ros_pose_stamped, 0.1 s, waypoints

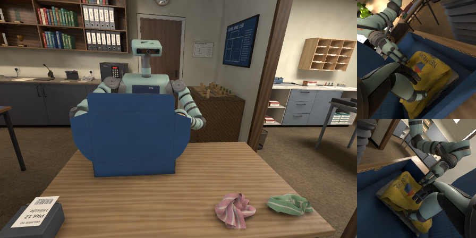R 463 -29 77, -1 14 -99, 1 99 14, 26, tips 13 20 104, 17 59 105, 3 59 105. L 462 105 79, 0 5 -100, -1 100 5, 26, tips 13 -20 105, 18 -59 105, 4 -59 105. Base. Camera 1314 65 566, -93 13 -35, 13 99 5
right_pose: {position: {x: 0.4628, y: -0.0291, z: 0.0770}, orientation: {x: -0.003, y: -0.997, z: -0.071, w: 0.004}}
right_gripper: {position: 0.0257}
right_thumb: {thumb_x: 0.0128, thumb_y: 0.0203, thumb_z: 0.1041}
right_index: {index_x: 0.0173, index_y: 0.0588, index_z: 0.1052}
right_middle: {middle_x: 0.0035, middle_y: 0.0585, middle_z: 0.1053}
left_pose: {position: {x: 0.4617, y: 0.1049, z: 0.0786}, orientation: {x: 0.004, y: -1.000, z: -0.026, w: 0.000}}
left_gripper: {position: 0.0261}
left_thumb: {thumb_x: 0.0129, thumb_y: -0.0201, thumb_z: 0.1047}
left_index: {index_x: 0.0181, index_y: -0.0586, index_z: 0.1052}
left_middle: {middle_x: 0.0036, middle_y: -0.0590, middle_z: 0.1051}
base: {forward: 0.0000, left: 0.0000, turn_left: 0.000}

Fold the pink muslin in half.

right_pose: {position: {x: 0.4630, y: -0.0324, z: 0.1007}, orientation: {x: -0.016, y: -0.999, z: -0.047, w: 0.004}}
right_gripper: {position: 0.0255}
right_thumb: {thumb_x: 0.0127, thumb_y: 0.0204, thumb_z: 0.1041}
right_index: {index_x: 0.0173, index_y: 0.0589, index_z: 0.1054}
right_middle: {middle_x: 0.0035, middle_y: 0.0584, middle_z: 0.1054}
left_pose: {position: {x: 0.4608, y: 0.1091, z: 0.1008}, orientation: {x: 0.003, y: -1.000, z: -0.026, w: 0.003}}
left_thumb: {thumb_x: 0.0127, thumb_y: -0.0188, thumb_z: 0.1040}
left_index: {index_x: 0.0181, index_y: -0.0592, index_z: 0.1051}
left_middle: {middle_x: 0.0036, middle_y: -0.0606, middle_z: 0.1051}
base: {forward: 0.0000, left: -0.0011, turn_left: 0.000}
